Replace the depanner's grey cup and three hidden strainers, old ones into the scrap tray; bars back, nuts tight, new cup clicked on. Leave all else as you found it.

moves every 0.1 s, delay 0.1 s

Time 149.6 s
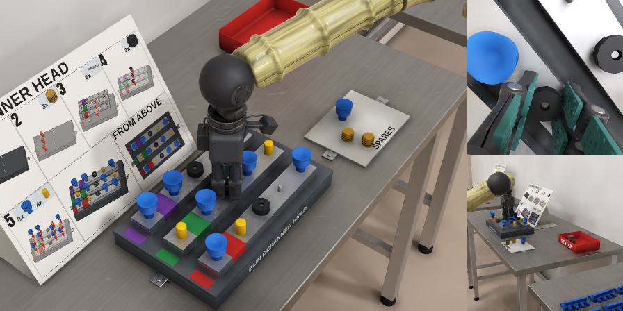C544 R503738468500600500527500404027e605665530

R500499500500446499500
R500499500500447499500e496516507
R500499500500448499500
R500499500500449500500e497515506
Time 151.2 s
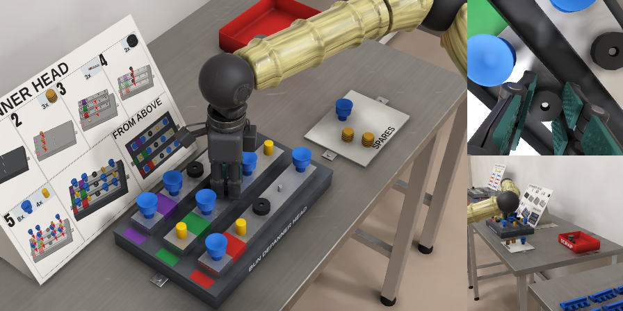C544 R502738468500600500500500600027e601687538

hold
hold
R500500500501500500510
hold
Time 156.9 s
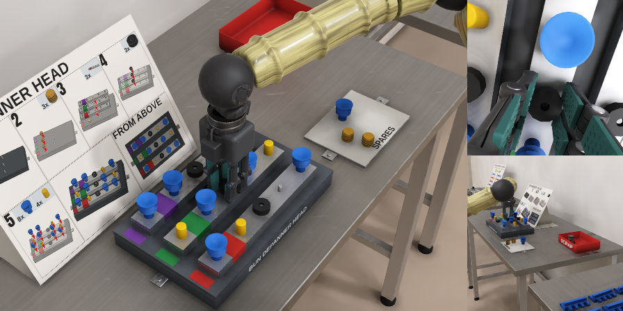C544 R502738468500600500593500463028e604673534

R500499500500448500500
R500499500500448500500e498513505
R500499500500448500500
R500499500500449499500e497513504
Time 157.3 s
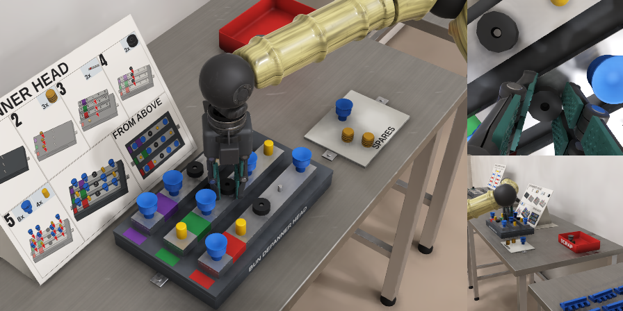C544 R502738468500600500592500538028e603678536

R500499500500449499500
R500499500500448499500e497512504
R500499500500448500500
R500499500500448500500e497511503
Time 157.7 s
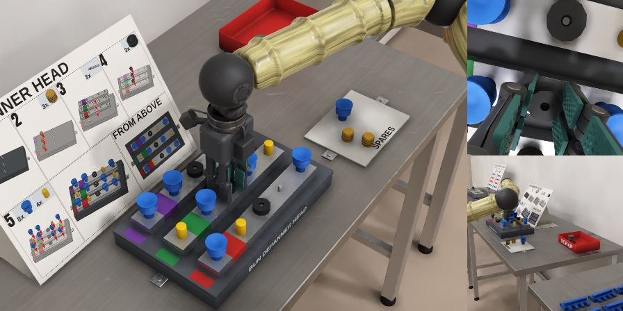C544 R502738468500600500548501588028e602684537

R500499500501450500500
R500499500500466499500
R500499500500486500500
R500499500501497500500
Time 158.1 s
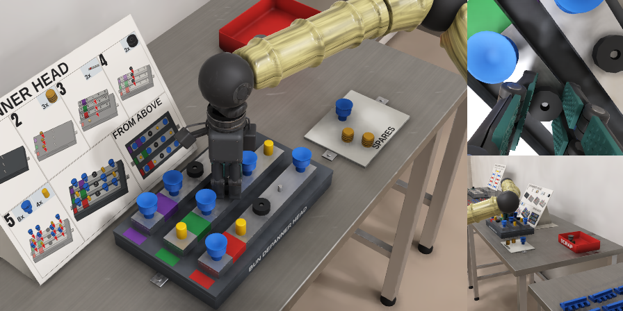C544 R502738468500600499499501600028e601686538

hold
R500500500500500500510
hold
R500500500501501500500
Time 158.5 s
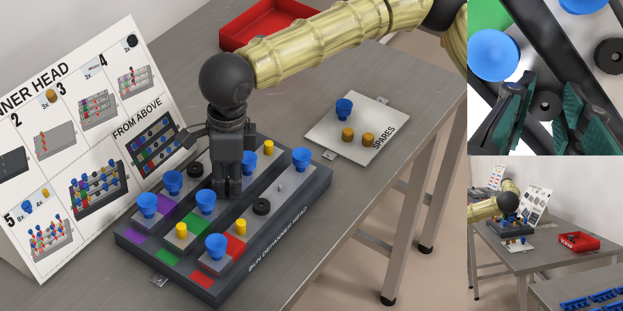C544 R502738469500600499499501600038e601686538

Re498502500
R500499499500502500500
R500500500500517500500
R500500500500538500500e502492498
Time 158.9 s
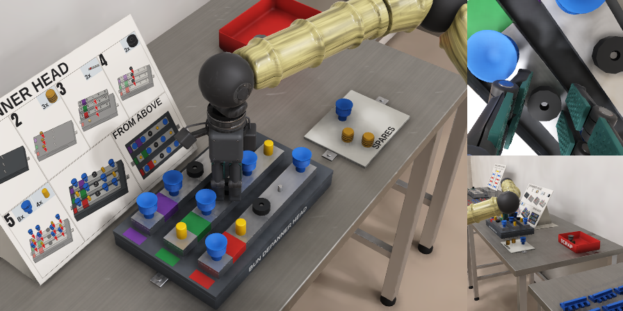C544 R502738469500600500518500598038e601686538

R500499499500549500500
R500499499500551500500e502490497
R500500499500551500500
R500500500500552500500e503488496
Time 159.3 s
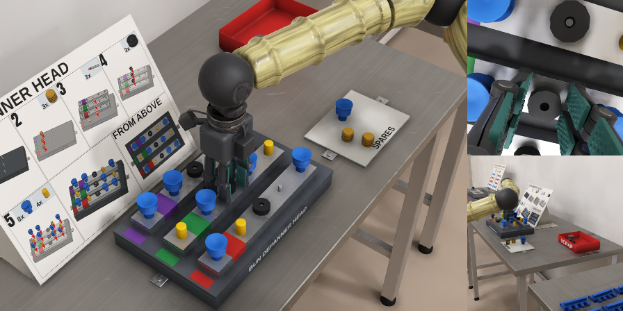C544 R502738469500600500581500559038e602681537

R500499500501552500500e502489496
R500499499500552500500
R500500499500552500500e503488496
R500499499500552500500
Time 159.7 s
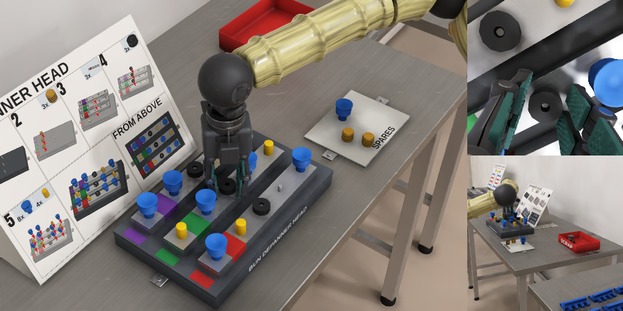C544 R502738469500600500599500484038e603676535

R500499499500551500500e502487495
R500499499501551500500
R500500500501552500500e503487495
R500499500500552501500
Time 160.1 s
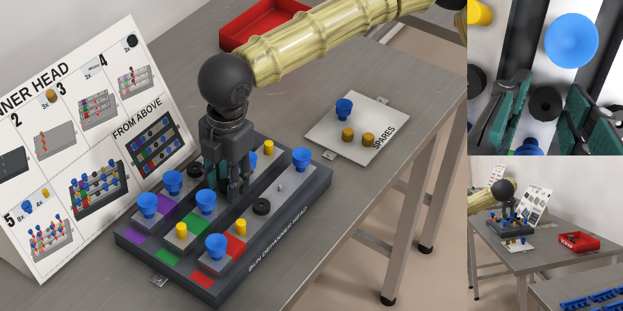C544 R502738468500600500559500419038e604670532

R500500500500553500500e504486494
R500499499500554500500
R500499499500554500500e503483491
R500499499500554500500e503484492
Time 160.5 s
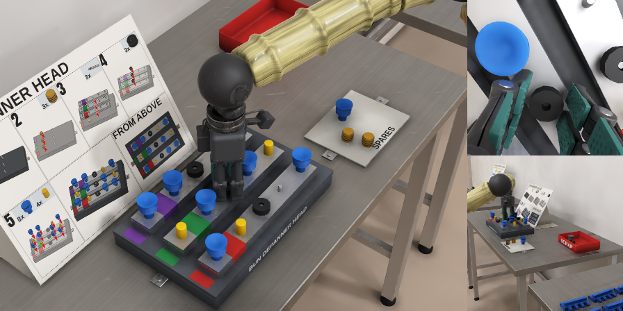C544 R502738468500600500493500400038e606663529

R500500500500554500500
R500500499500554500500e503481489
R500499499501554500500e503482488
R500499499500554500500
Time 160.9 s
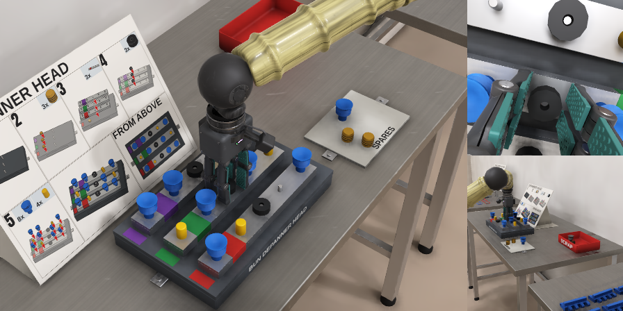C544 R502738469500600500417500445038e607655524

R500499499500554500500e503479485
R500499499500555500500e502479485
R500500500500555500500e502477482
R500500500501550500500e502478481
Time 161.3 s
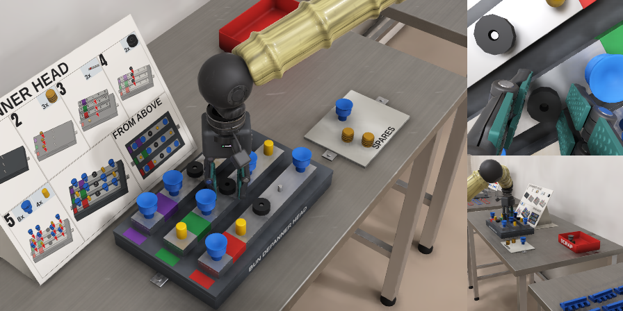C544 R502738469500600500401500514038e607646517

R501499499501531500500
R500499499500511500479
hold
hold
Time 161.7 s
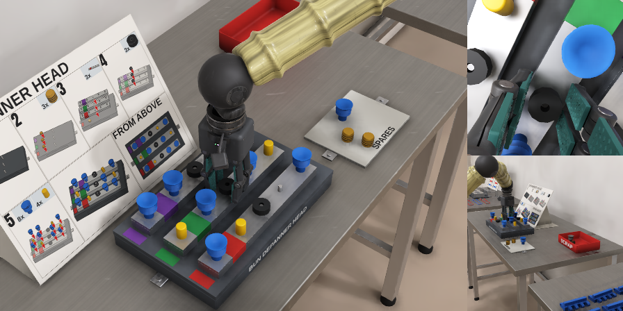C544 R502738469500600500409500540028e608642513

hold
R500499500500494500500
R500499500500474500500e500512512
R500499500500454500500
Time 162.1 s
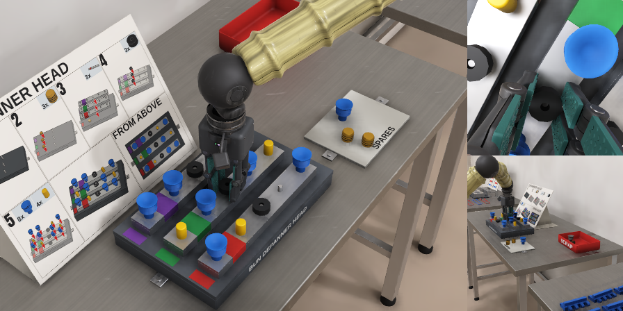C544 R502738469500600500403500525027e608644515

R500499500500446500500e498524520
R500499500500445500500
R500499500499445500500e498523517
R499499500500446500500e498523516
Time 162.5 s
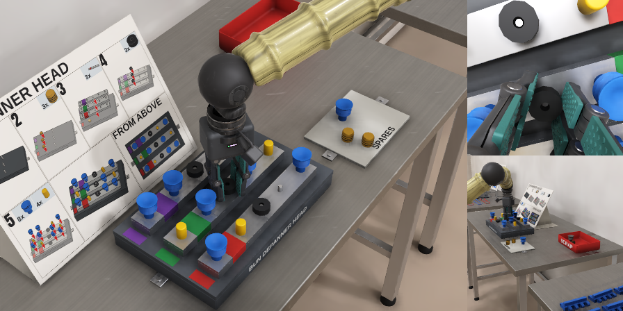C544 R503738468500600500416500446027e607654523

R499499500500446500500
R499499500500446500500e498520512
R500500500500446500500
R500500500499446500500e497519511
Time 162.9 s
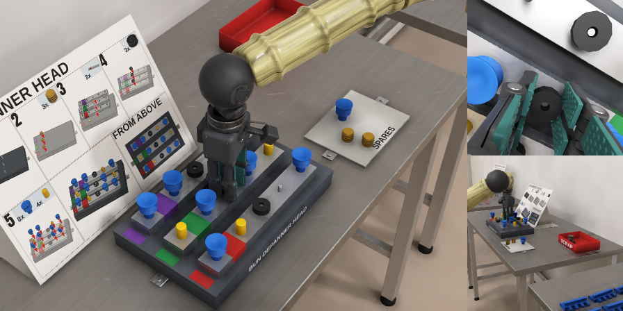C544 R503738468500600500481500402027e606662528

R500500500500446500500
R500500500500445500500e497518509
R500500500500446499500
R500500500500448499500e496516507
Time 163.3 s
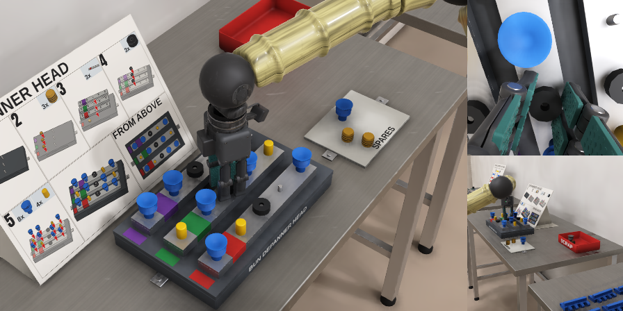C544 R502738468500600500566500425027e605669532

R500500500500449499500
R500500500500448499500e497515506
R500500500500448499500
R500500500500448499500e497514505
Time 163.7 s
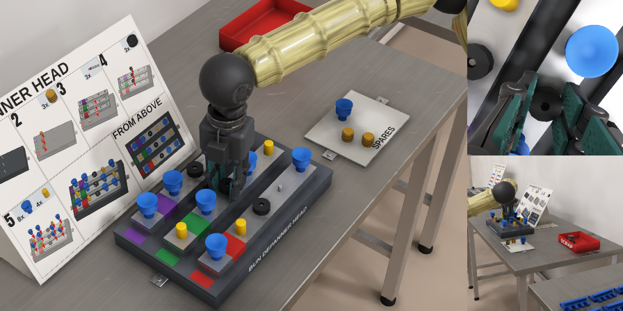C544 R502738468500600500600500492027e604676535

R500500500500448499500
R500500500500448499500e496513504
R500500500500448499500
R500500500500449499500e496512503
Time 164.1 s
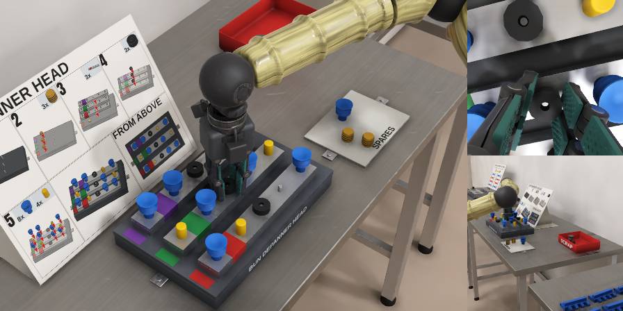C544 R502738468500600500582501557027e603681536

R500500500501448499500
R500500500501448499500e497511503
R500500500500448499500
R500500501500458500500e497508502
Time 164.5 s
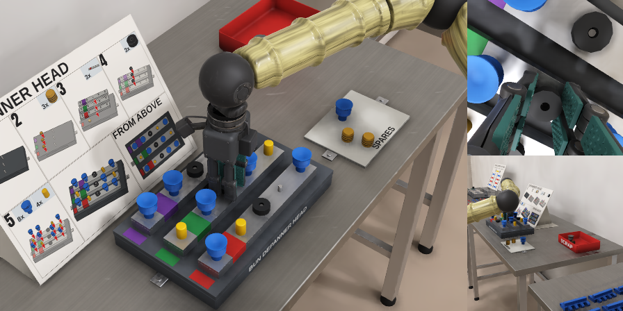C544 R502738468500600499519501598027e601686538

R500500500501479500500
R500500501501494500500
hold
hold
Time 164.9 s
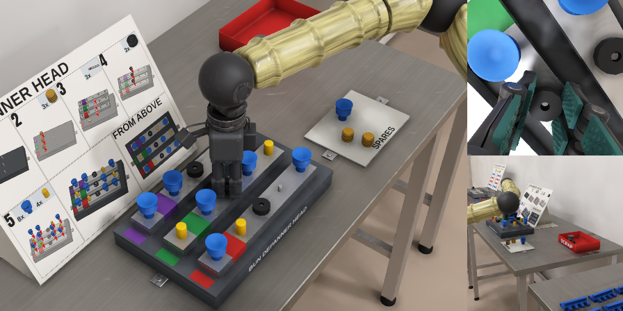C544 R502738468500600500499500600027e601687538

R500500500501501500510
hold
R500500500
R500500499500500500500
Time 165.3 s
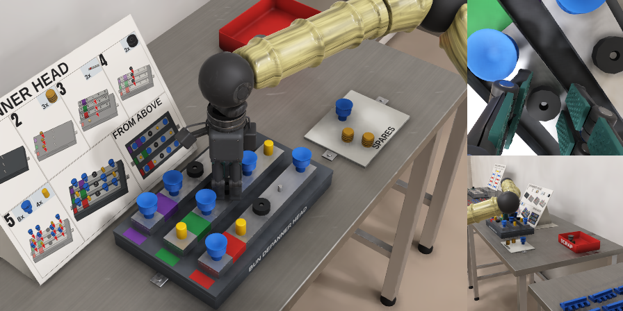C544 R502738469500600500500500600037e601687538

R500500499500510500500
R500500500500530500500e501495498
R500499499500545500500
R500498499500551500500e502490497
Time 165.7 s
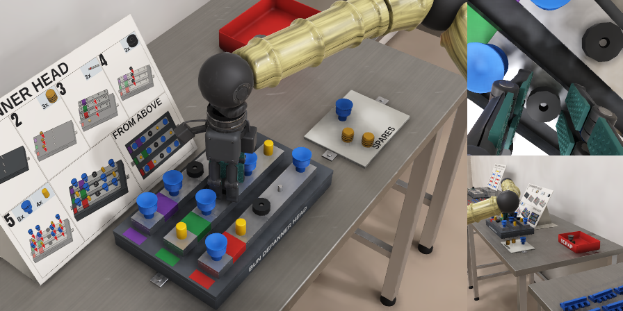C544 R502738469500600500546500589037e602684537

R500499499500552500500
R500500500500552500500e503490497
R500500500501552500500
R500499500501551500500e502489496
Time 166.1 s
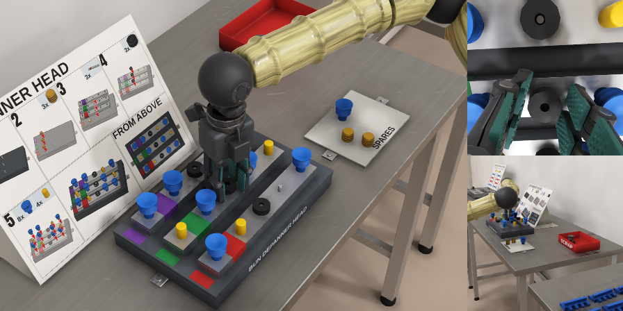C544 R502738469500600500595500530037e603679536

R500498499500551501500
R500500499500551501500e503488496
R500500499500552500500
R500500499500552500500e502488495
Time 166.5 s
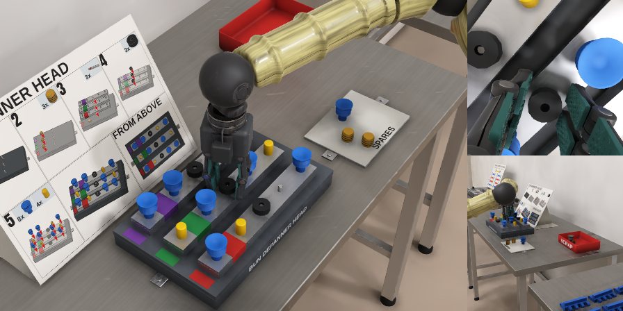C544 R502738469500600500593500464037e604674534

R500499499500552500500
R500499500500552500500e503487495
R500499500500553500500
R500500499500553500500e503485493
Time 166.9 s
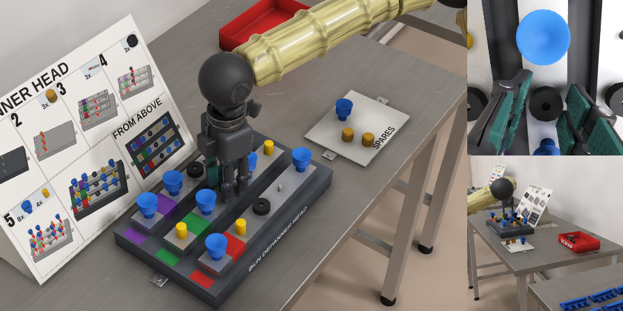C544 R502738469500600500531500405037e605668531

R500499499500554500500
R500499499500554500500e503483491
R500499499500554500500e503484491
R500500500500554500500e502483490
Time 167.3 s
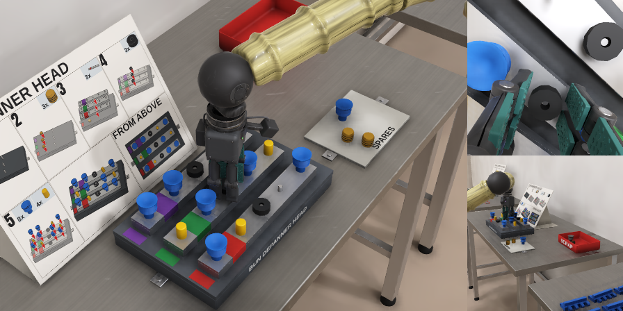C544 R502738468500600500452500412037e606661527

R500499500501554500500e502481489
R500499499501554500500
R500500499500554500500e503479486
R500499499500554501500
